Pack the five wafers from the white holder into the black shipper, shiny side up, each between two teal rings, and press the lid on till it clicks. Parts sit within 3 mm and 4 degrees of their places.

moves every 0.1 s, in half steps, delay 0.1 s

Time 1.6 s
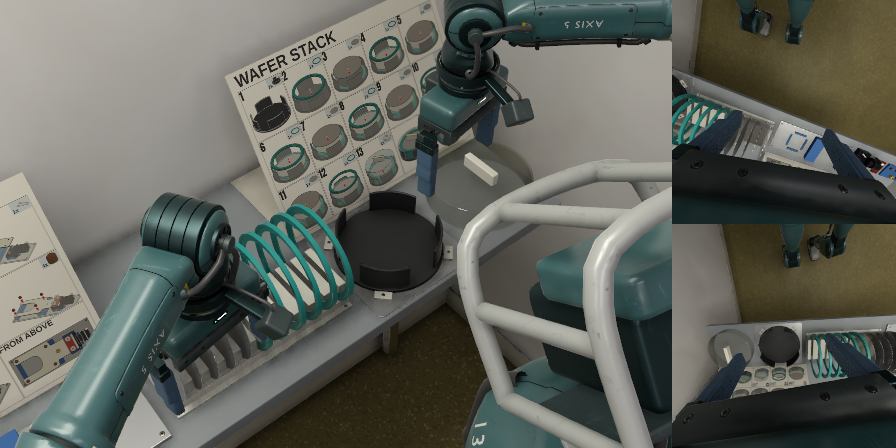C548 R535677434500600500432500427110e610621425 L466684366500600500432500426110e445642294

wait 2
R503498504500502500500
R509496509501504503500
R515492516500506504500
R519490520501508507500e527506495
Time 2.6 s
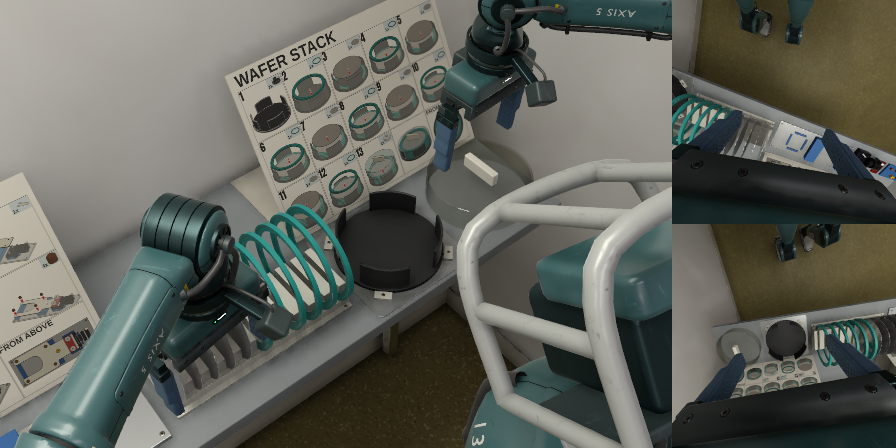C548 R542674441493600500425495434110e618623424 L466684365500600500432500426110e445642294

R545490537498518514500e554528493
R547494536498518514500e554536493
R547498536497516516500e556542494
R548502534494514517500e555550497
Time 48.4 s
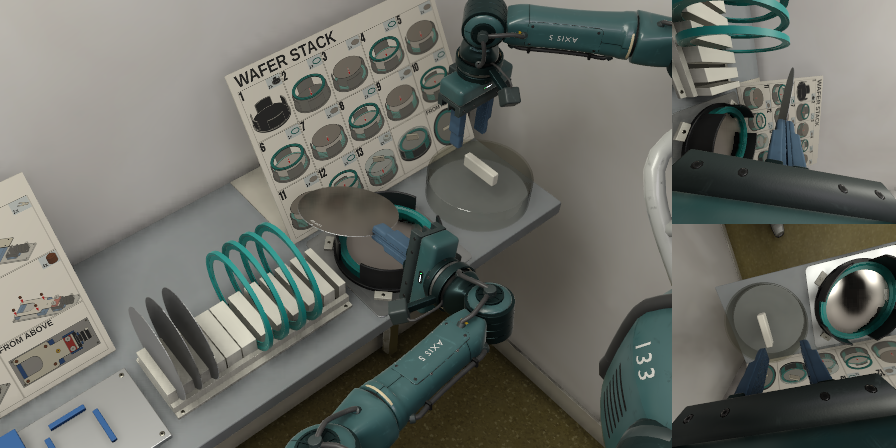C548 R550722495500600500421500438044e623668477 L513718444440515578510404526000e494703344

L557564542520496473500
L549556535514498480500
L541546528509500489500
L528532519
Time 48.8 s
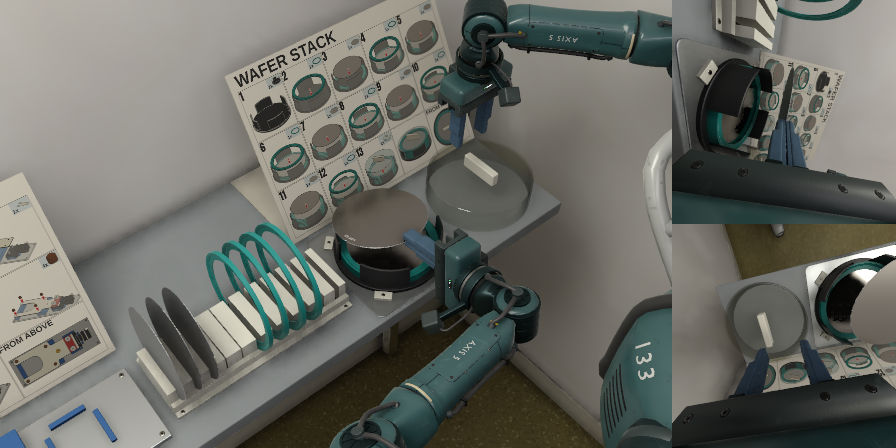C548 R550722496500600500421500438044e623668477 L524731453440516579492401514000e506716353

L516518512501500498500
L508508507
hold
hold
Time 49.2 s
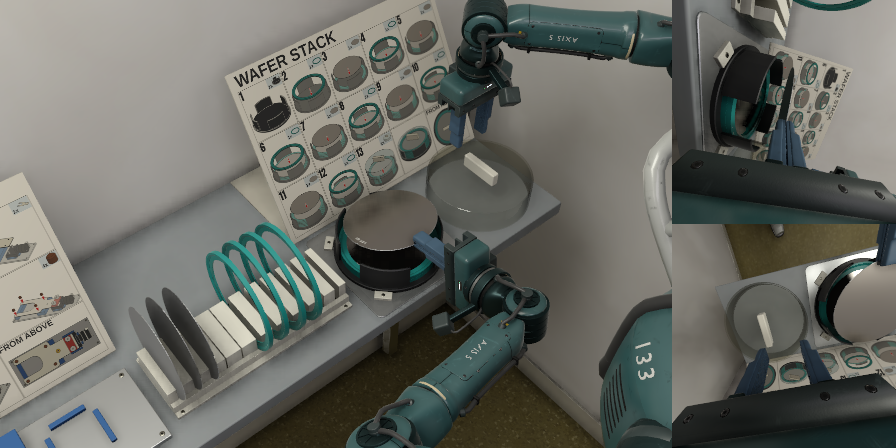C548 R550722495500600500421500438044e623668477 L528735455440515579491401512000e511719355

hold
L497508501502500501500
L496516502503500502500
L497528501503500502500
L500534500503500502500
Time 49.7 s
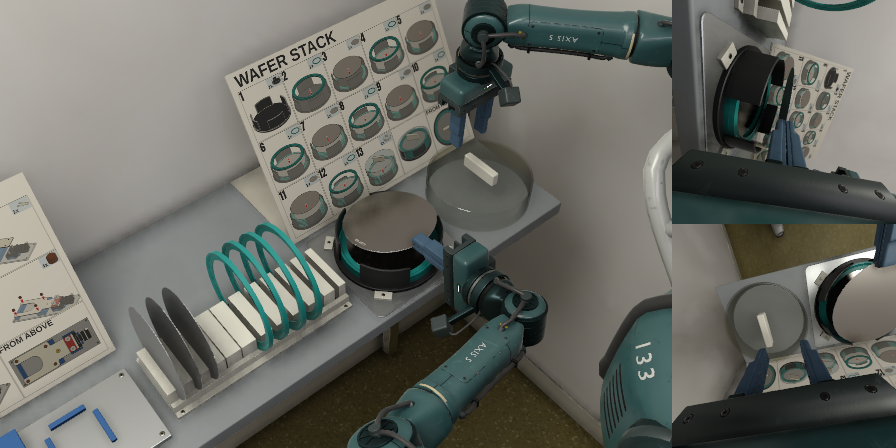C548 R550722495500600500421500438044e624668477 L527737455440514579491401511000e512719355

L500538500e509510501
L502536501
L500526500
L500516500
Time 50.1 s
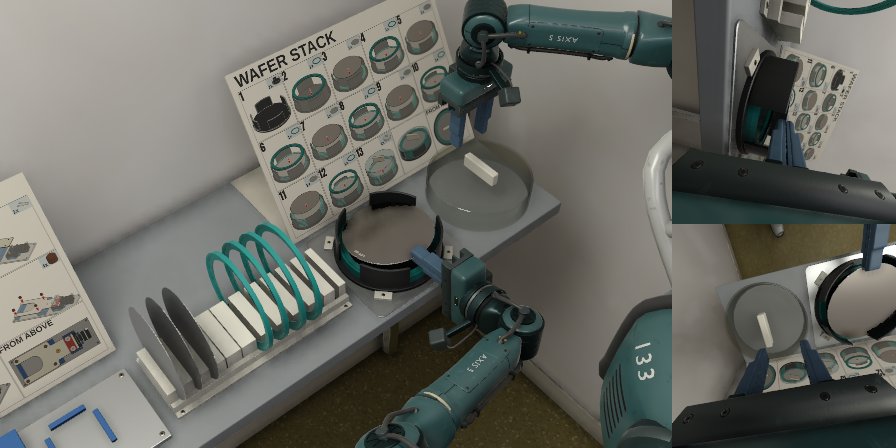C548 R550722495500600500421500438044e624668477 L527744456440512579492401510000e514722355

L500506500
L500502500
hold
hold
hold
